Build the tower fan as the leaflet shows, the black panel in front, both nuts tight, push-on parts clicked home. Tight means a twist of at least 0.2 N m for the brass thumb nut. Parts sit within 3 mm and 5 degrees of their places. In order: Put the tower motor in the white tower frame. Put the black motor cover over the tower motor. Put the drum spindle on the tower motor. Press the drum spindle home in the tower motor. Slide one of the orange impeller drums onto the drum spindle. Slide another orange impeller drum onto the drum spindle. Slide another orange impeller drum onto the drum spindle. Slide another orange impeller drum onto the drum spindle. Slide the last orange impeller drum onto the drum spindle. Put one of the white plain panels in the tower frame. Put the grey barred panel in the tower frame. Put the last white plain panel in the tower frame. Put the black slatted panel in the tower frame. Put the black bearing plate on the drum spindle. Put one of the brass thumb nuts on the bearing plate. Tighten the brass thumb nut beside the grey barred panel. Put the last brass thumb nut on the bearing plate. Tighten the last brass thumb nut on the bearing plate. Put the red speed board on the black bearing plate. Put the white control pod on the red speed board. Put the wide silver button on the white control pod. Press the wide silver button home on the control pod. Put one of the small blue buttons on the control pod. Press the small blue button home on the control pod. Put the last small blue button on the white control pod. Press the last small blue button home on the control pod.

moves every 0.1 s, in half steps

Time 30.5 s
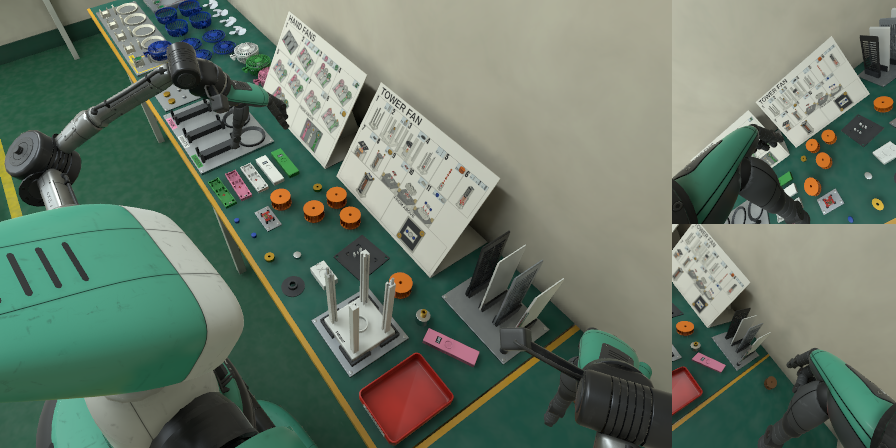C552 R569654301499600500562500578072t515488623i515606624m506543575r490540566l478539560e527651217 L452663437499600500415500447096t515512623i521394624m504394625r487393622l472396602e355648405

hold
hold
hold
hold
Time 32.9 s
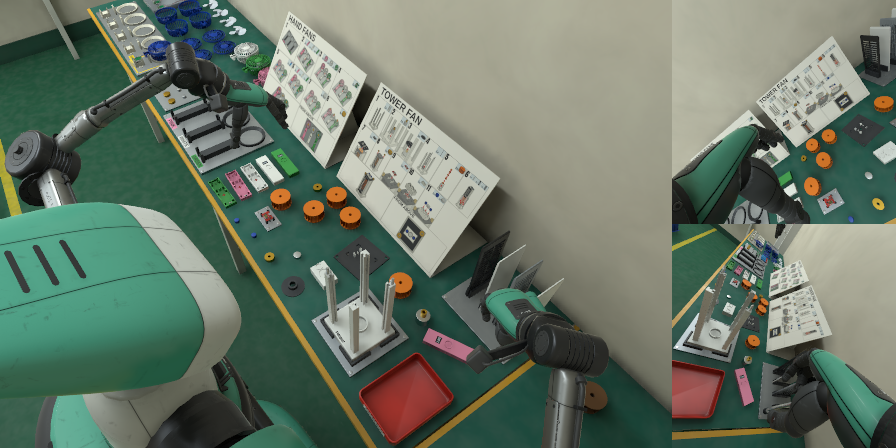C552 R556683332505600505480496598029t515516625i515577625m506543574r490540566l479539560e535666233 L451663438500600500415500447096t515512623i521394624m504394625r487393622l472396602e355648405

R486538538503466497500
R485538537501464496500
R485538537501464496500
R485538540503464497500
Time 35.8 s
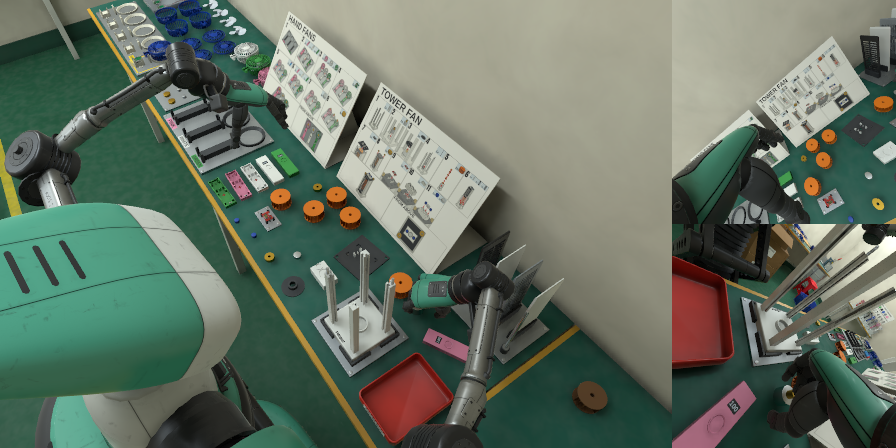C552 R538737368503599515402499521029t515516625i515577625m506543574r490540566l479539560e529685284 L451663438500600500415500447096t515512623i521394624m504394625r487393622l472396602e355648405

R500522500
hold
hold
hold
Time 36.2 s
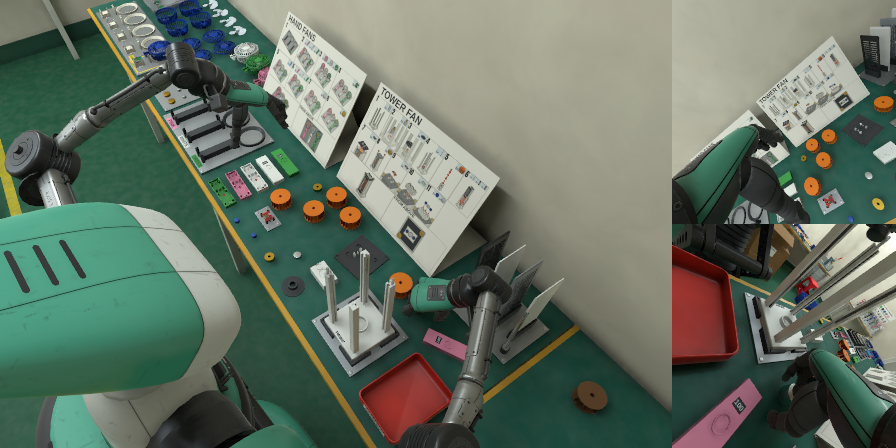C552 R538740368503599515402499521029t515516625i515577625m506543574r490540566l479539560e528686284 L451663438500600500415500447096t515512623i521394624m504394625r487393622l472396602e355648405

R500480500e508490494
R500462500e512484492
R503452503
R505452504500502500500
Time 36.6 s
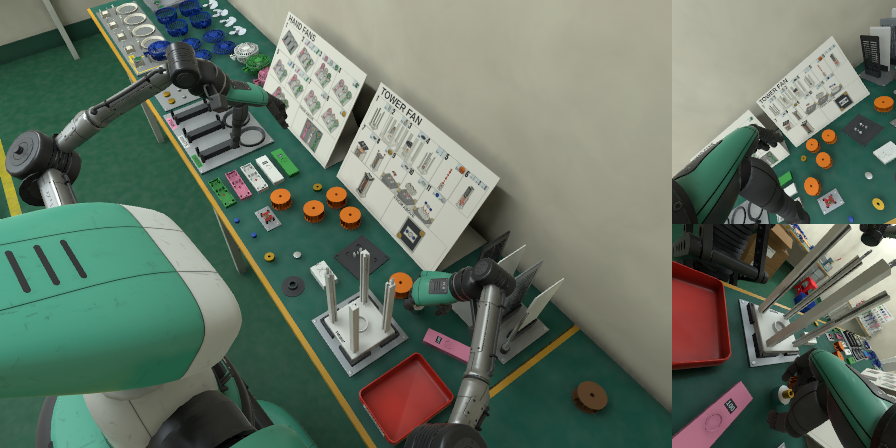C552 R539732368503599515402500521029t515516625i515577625m506543574r490540566l479539560e530683284 L451663438500600500415500447096t515512623i521394624m504394625r487393622l472396602e355648405

R508458512
R511468515
R508482512
hold
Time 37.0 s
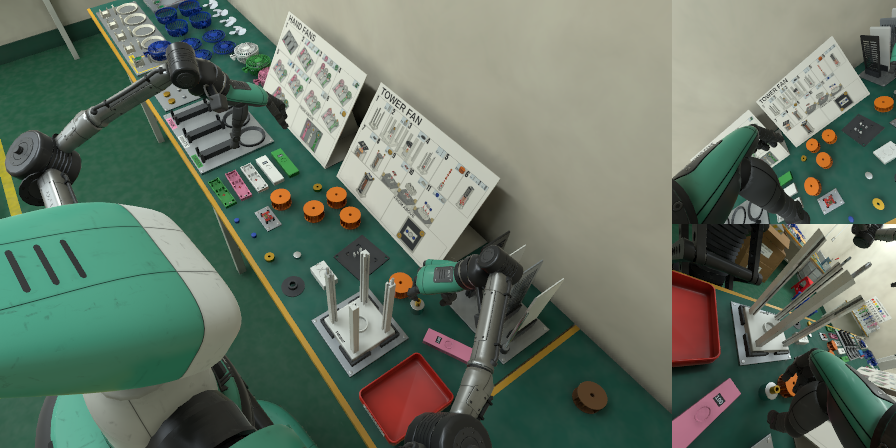C552 R540727371503599515402500521029t515516625i515577625m506543574r490540566l479539560e531680287 L451663438500600500415500447096t515512623i521394624m504394625r487393622l472396602e355648405

hold
hold
hold
R496500515
R490500531
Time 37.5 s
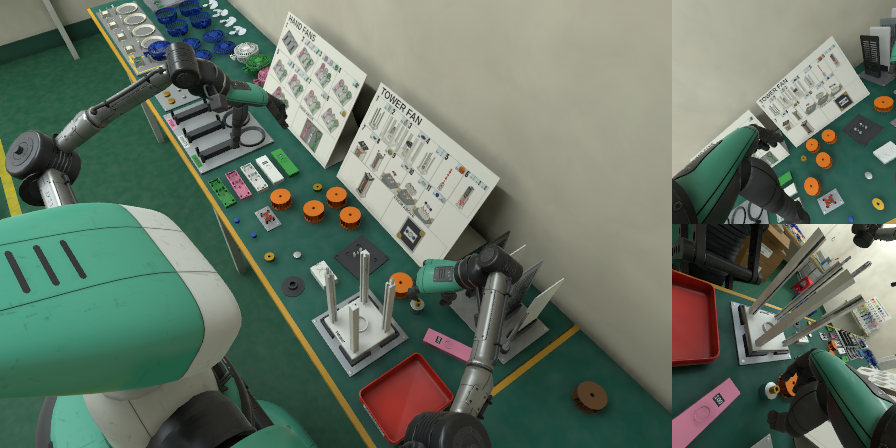C552 R540727372503599515402500521029t515516625i515577625m506543574r490540566l479539560e530680288 L451663438500600500415500447096t515512623i521394624m504394625r487393622l472396602e355648405

R487500534498498499500
R489500525
R494498513
R499498504
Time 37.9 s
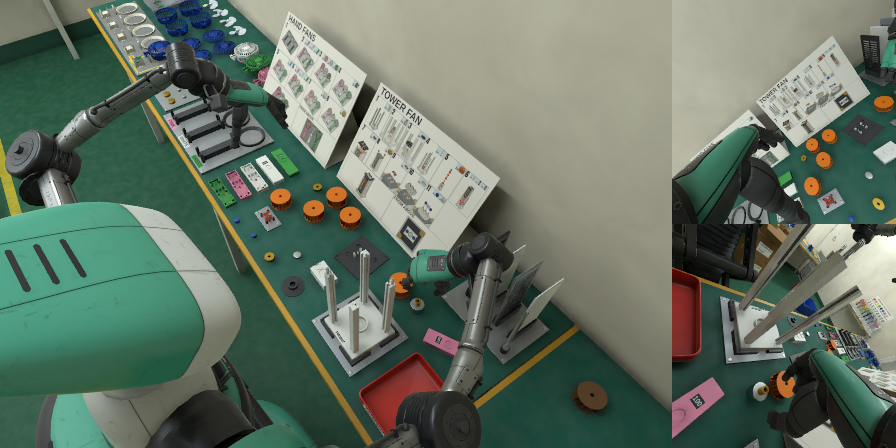C552 R538727377503599514402500521029t515516625i515577625m506543574r490540566l479539560e528678294 L451663438500600500415500447096t515512623i521394624m504394625r487393622l472396602e355648405

hold
hold
hold
R492518491
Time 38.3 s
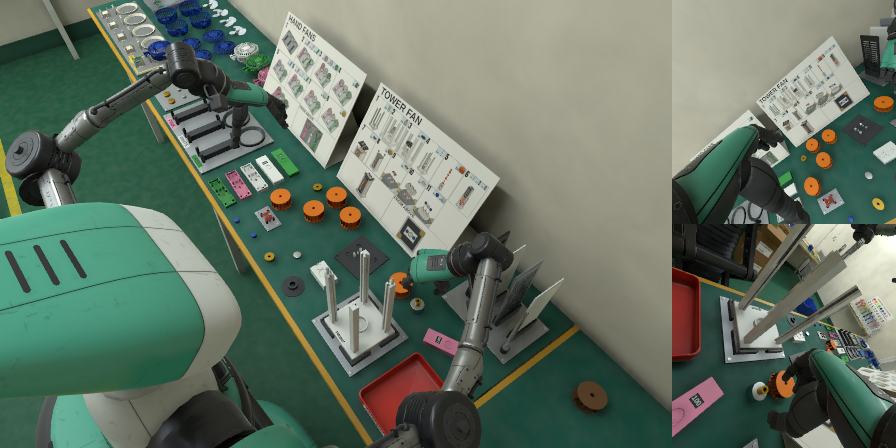C552 R538727377503599515402500521029t515516625i515577625m506543574r490540566l479539560e528678294 L451663438500600500415500447096t515512623i521394624m504394625r487393622l472396602e355648405

R487538484503502500500
R490546487
R497540495
R497538500
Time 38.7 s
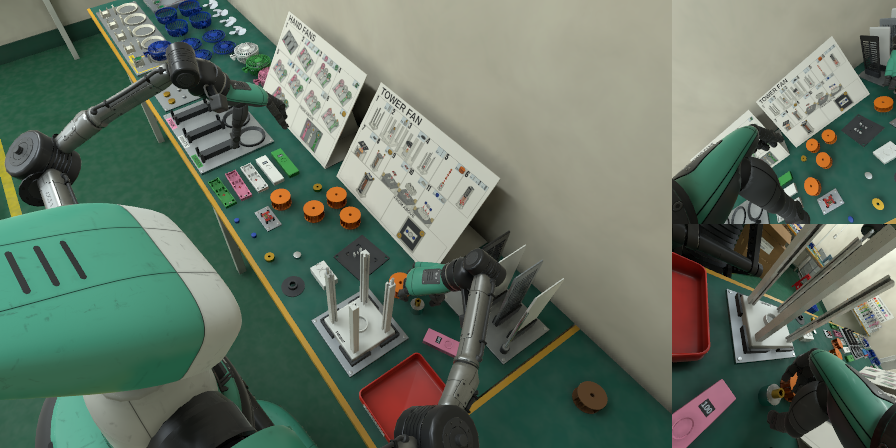C552 R536736375504599516402500521029t515516625i515577625m506543574r490540566l479539560e527683290 L451663438500600500415500447096t515512623i521394624m504394625r487393622l472396602e355648405

R499534502
R500522500
hold
hold
hold
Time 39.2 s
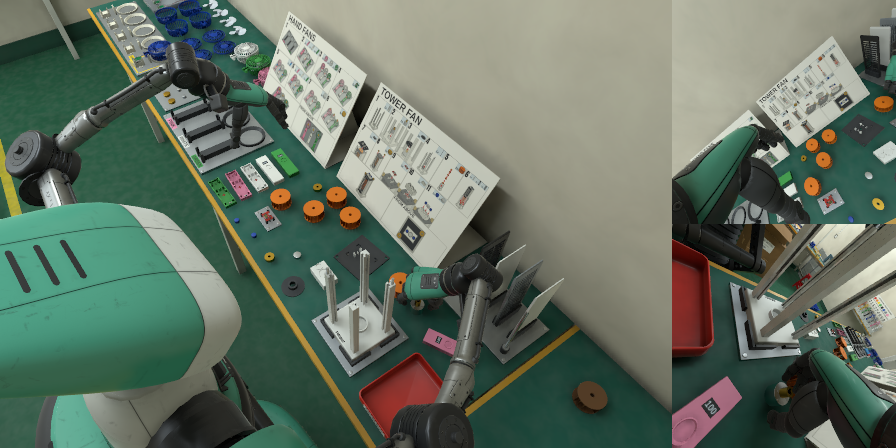C552 R536740375503599516402500521029t515516625i515577625m506543574r490540566l479539560e526685291 L451663438500600500415500447096t515512623i521394624m504394625r487393622l472396602e355648405

hold
R500498500499498502500t500506500i500495500
hold
Rt500506500i500495500
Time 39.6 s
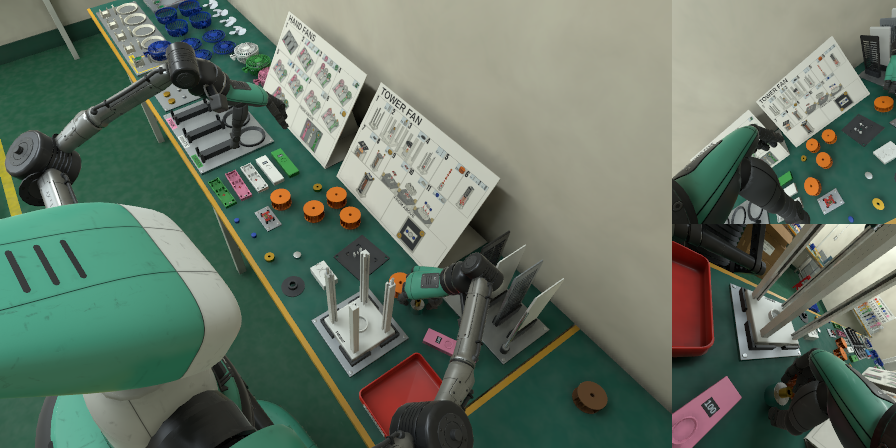C552 R536740375503599515402499520022t515521625i515573625m506543574r490540566l479539560e526684292 L451663438500600500415500447096t515512623i521394624m504394625r487393622l472396602e355648405

R500500500498500499500t500505500i500495500
Rt500505500i500495500
Rt500505500i500495500
R500500497t500502500i500495500
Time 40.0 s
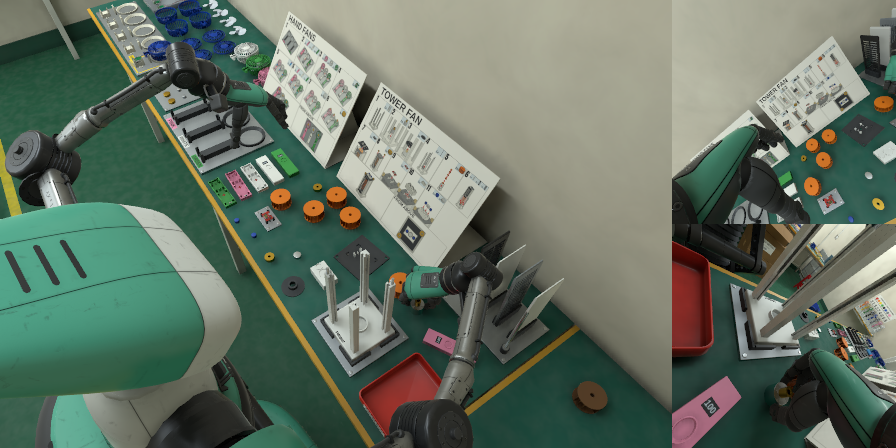C552 R536740375503599515402500520016t515525625i515569626m506543574r490540566l479539560e526684292 L451663438500600500415500447096t515512623i521394624m504394625r487393622l472396602e355648405

Rt501506499i501494499l500500499
Rt501516496i502485496m500500497r500500497l500500498
Rt503525492i504477492l500500497
Rt503526491i504476491m500500497r500500497
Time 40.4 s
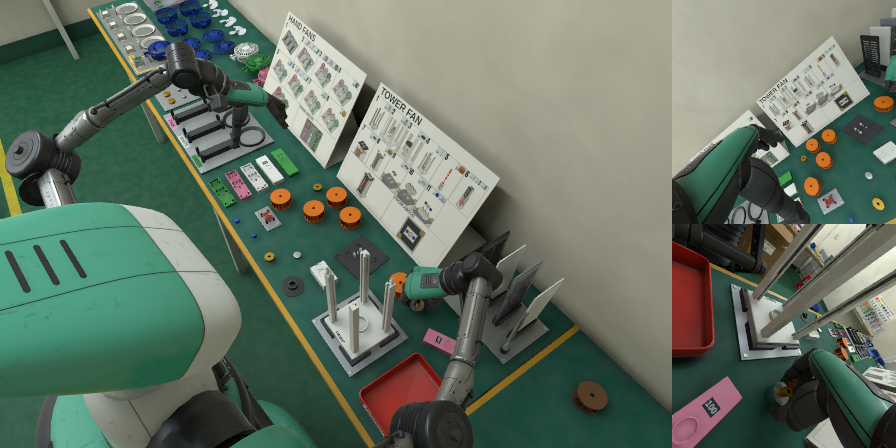C552 R536740375503599514402500521013t515527624i516567625m507543572r490540563l479539557e526684292 L451663438500600500415500447096t515512623i521394624m504394625r487393622l472396602e355648405

Rt503527491i504474491m500500497r500500497l501501498
Rt504526491m500500497l501501498
hold
R500500500
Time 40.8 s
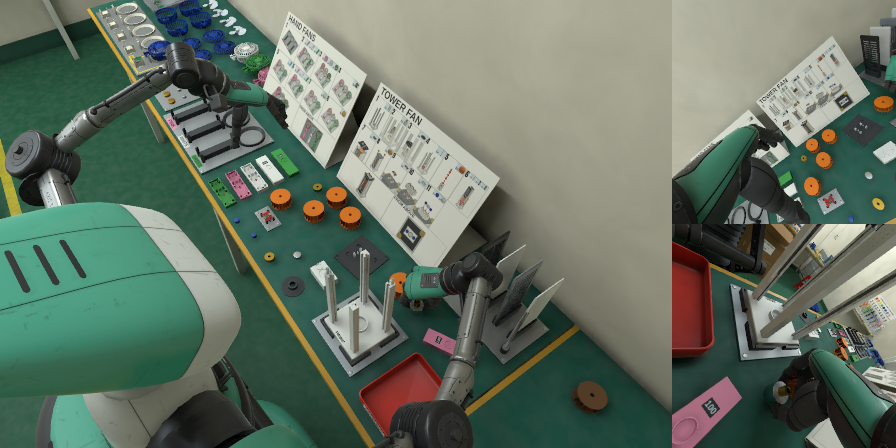C552 R536740375503599515402500521013t515528624i519567626m507543568r490540561l479540555e526684292 L451663438500600500415500447096t515512623i521394624m504394625r487393622l472396602e355648405

Rt505525491i500474490
hold
hold
hold
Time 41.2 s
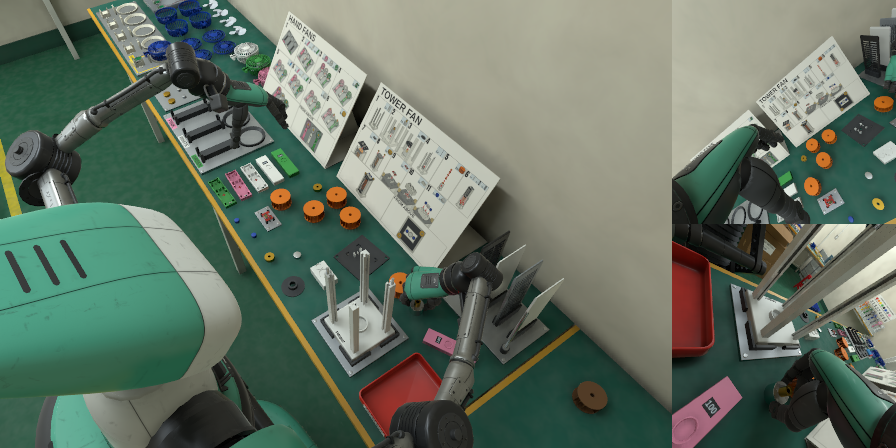C552 R536740375503599514402500521013t517527624i515567625m507543568r490540561l479540555e526684292 L451663438500600500415500447096t515512623i521394624m504394625r487393622l472396602e355648405

hold
hold
hold
R500480497
R498460496
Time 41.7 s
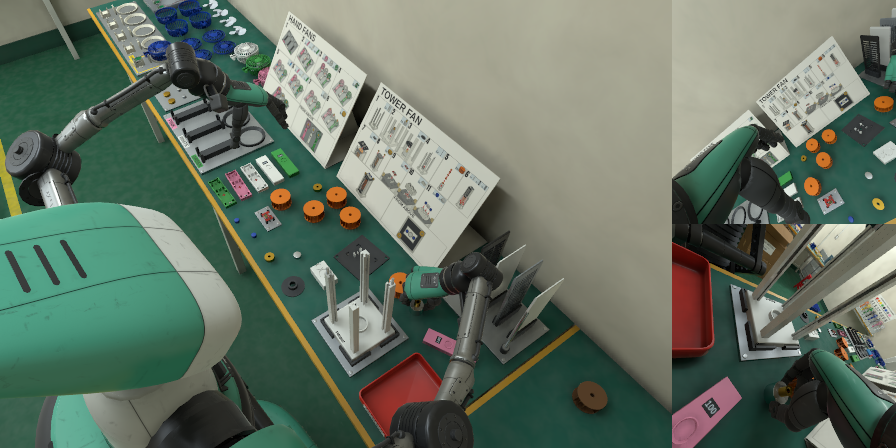C552 R536739375503599514402500520013t518527624i515567625m507543568r490540561l479540555e526684292 L451663438500600500415500447096t515512623i521394624m504394625r487393622l472396602e355648405

R498440499e516480487
R497426500500502500500e518474491
R496412502499506502500e516472487
R492402501500510503500
